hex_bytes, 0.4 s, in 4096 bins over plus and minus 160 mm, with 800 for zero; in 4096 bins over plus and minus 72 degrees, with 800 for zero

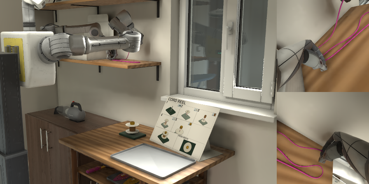R -15 114 2146, 2 100 2, 77 -3 64, 0, tips 19 45 122, 20 55 124, 7 48 68, -11 47 60. L -192 199 2269, 1 100 1, -86 1 -50, 0, tips 19 -45 123, 20 -57 124, 7 -47 77, -11 -43 69. Base. Camera 673, 0 19 98, 100 1 0

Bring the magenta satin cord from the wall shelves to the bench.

800800800800800800FFF8008008008008008008008008008008008008097F97B5800800800FF88027DC7E580D81D7F18027FD7C78007F27CD800800800
